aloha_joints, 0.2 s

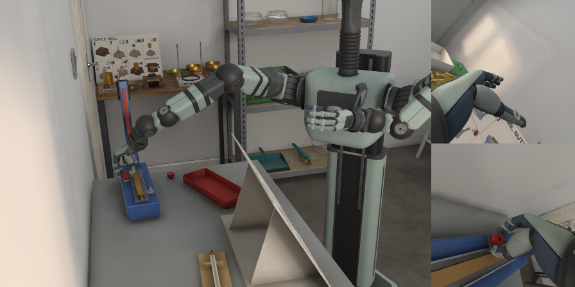R joints 115 10 -32 61 14 -41 59, 569 -544 81, 0 -1 -100, 1 -100 1, 30, tips 13 18 104, 20 61 105, 5 60 105, -9 34 55. L joints 143 34 20 137 -60 50 0, 485 49 356, 37 -91 17, -92 -39 -10, 81, tips 13 10 103, 18 -89 104, 3 -89 105, -11 -90 102. Torso joints 665. Base. Camera 1606 509 755, -77 -52 -37, -54 84 -4
[2.496, 0.588, 0.343, 2.397, -1.040, 0.878, 0.003, 1.00, 0.013, 0.010, 0.103, 0.018, -0.089, 0.104, 0.003, -0.089, 0.105, -0.011, -0.090, 0.102, 2.007, 0.170, -0.553, 1.063, 0.241, -0.721, 1.033, 0.37, 0.013, 0.018, 0.104, 0.020, 0.061, 0.105, 0.005, 0.060, 0.105, -0.009, 0.034, 0.055, 0.665, 0.000, 0.000, 0.000]

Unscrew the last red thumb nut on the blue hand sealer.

[2.496, 0.588, 0.343, 2.397, -1.040, 0.878, 0.002, 1.00, 0.013, 0.010, 0.103, 0.018, -0.089, 0.104, 0.003, -0.089, 0.105, -0.011, -0.090, 0.102, 2.011, 0.171, -0.555, 1.069, 0.235, -0.711, 1.024, 0.26, 0.013, 0.022, 0.104, 0.020, 0.056, 0.105, 0.005, 0.055, 0.105, -0.009, 0.034, 0.055, 0.665, 0.000, 0.000, 0.000]
